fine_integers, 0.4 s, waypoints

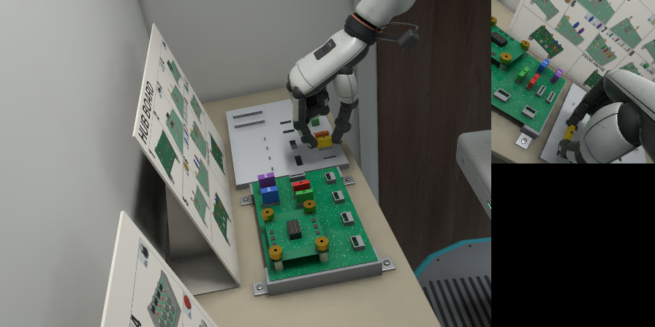R 479 31 58, 2 0 -100, 99 11 2, 11, tips 21 44 176, 22 89 178, 9 63 90, -14 60 80, -31 60 72. Camera 529 809 561, 11 -82 -57, -99 -2 -17
47929,3086,5819,20866,23284,270,1105,2133,4351,17646,2205,8871,17800,932,6302,8957,-1420,6006,7972,-3123,5963,7237

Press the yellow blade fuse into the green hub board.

51790,9432,6914,20776,23335,460,0,2211,5339,17416,2333,7873,17534,927,6304,8948,-1437,6039,7936,-3072,5960,7233
